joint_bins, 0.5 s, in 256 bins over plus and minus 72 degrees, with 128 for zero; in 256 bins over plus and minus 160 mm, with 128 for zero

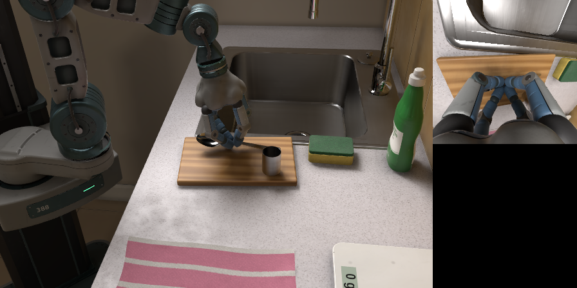R joints -41 -26 -8 125 15 51 48, 366 377 949, 22 11 -97, 97 10 23, 6, tips 0 -14 157, 13 0 156, 0 11 156, -14 0 157. Torso joints 524. Camera 1053 -148 1549, -67 47 -58, 59 80 -4

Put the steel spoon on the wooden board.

128 128 130 130 127 124 130 11 128 124 130 131 129 129 129 131 130 121 129 131 128
